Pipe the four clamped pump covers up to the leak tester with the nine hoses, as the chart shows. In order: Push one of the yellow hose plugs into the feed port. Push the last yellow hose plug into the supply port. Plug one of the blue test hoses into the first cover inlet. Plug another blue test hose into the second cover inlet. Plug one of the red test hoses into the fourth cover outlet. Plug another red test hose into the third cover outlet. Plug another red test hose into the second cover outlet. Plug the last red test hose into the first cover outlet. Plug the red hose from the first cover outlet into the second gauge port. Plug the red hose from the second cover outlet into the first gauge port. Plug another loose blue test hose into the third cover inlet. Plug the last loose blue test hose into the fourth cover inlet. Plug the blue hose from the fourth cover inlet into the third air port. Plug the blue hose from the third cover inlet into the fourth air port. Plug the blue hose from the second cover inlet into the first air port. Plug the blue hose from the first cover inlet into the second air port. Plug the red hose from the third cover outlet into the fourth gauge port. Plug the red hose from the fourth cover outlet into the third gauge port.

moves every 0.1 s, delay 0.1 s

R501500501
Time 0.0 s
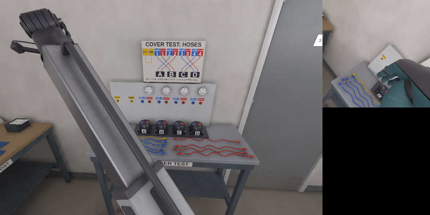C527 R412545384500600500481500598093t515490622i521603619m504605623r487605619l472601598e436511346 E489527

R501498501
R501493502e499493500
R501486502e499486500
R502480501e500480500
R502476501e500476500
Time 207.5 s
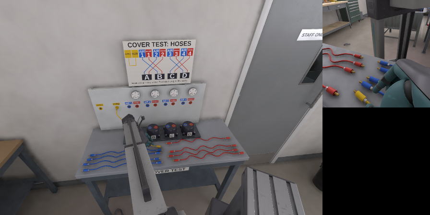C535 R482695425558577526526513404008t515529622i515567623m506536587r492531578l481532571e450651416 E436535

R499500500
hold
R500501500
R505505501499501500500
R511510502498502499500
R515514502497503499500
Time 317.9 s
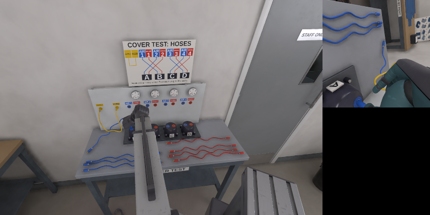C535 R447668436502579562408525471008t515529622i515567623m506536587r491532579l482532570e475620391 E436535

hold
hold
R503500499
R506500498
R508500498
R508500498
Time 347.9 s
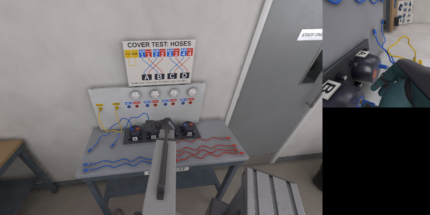C535 R478679445494565576401503489025t521527623i521568623m504565616r488559609l478545593e506639388 E436535

Rm500506504r500505504l500504504
R499499501499500500500r500505504l499505504
R499497505495499500500r499506504l499504504
R499495510491499501500r499506504l499505504
R499494514488499501500r499505503l499505503
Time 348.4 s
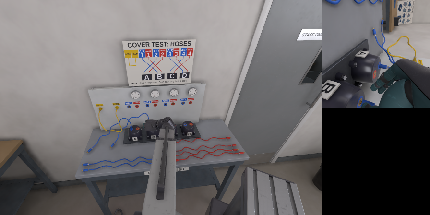C535 R478679446493567574401503488029t521527622i521568623m504573623r488569617l477552600e506638390 E436535

R498493515486499500500r500503501l499505503
R498493515485500499500l499505503
R498494514486500499500l499505502
R498496512489500499500l499506502
R497498510491500499500l498507502
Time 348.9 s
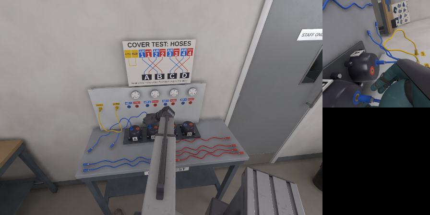C535 R478676452493583555401500487030t521527622i521568623m504573623r487574619l477559605e507631407 E436535

R497500508491501499500
R497501508492501499500l497506501
R498501508492501498500l497506501
R498500507493500498500l497506501
R498500505496500499500
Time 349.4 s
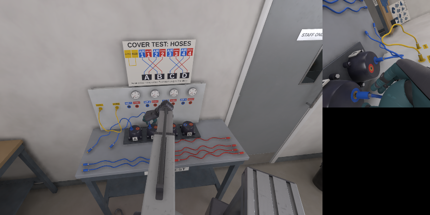C535 R477676456495591541401500488030t521527622i521568623m504573623r487574619l477567607e505628417 E436535

Rl497506500
Rl497506500
hold
hold
hold
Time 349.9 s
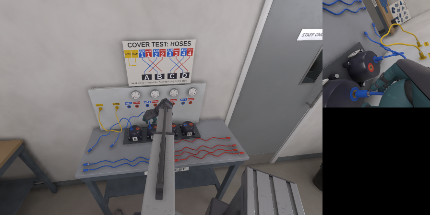C535 R477676457495592538401500488030t521527622i521568623m504573623r487574619l473576607e505627420 E436535

hold
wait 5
Rt500509500i500495499
Rt501518498i500482496
hold
hold
